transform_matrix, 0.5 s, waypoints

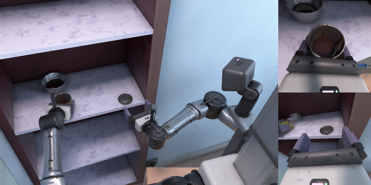R 443 264 57, 98 22 0, 22 -98 0, 94. L 564 572 27, 87 -27 -42, -30 -95 0, 70. Base. Camera -239 496 915, 65 -23 -73, -27 -96 5
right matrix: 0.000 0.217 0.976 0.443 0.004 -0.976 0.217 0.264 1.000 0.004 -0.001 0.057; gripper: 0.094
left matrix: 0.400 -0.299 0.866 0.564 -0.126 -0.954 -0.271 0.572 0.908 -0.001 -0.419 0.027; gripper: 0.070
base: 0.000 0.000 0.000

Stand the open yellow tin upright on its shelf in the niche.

right matrix: 0.000 0.217 0.976 0.443 0.004 -0.976 0.217 0.265 1.000 0.004 -0.001 0.057
left gripper: 0.094
